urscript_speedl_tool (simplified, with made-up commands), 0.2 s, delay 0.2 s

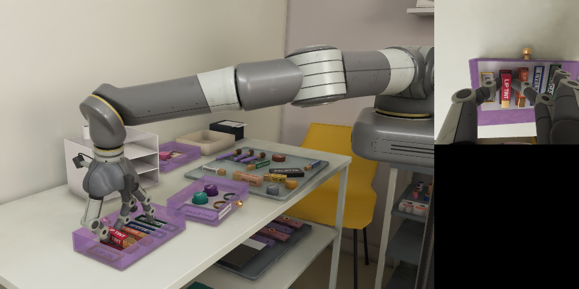R -229 418 810, -6 99 15, 55 -9 83, 15, tips 0 -21 175, 30 97 176, 0 17 177, -30 95 176. Base. Camera 460, 0 26 96, 100 -1 0

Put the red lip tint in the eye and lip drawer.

speedl(in_tool([0.001, 0.002, 0.002, 0.00, 0.00, 0.00]), a=5)
rq_move(223)
set_thumb([0.000, -0.006, 0.000])
set_index([0.000, 0.000, 0.000])
set_middle([0.000, 0.008, 0.002])
set_ring([0.000, 0.000, 0.000])
set_base([0.000, 0.000, 0.00])
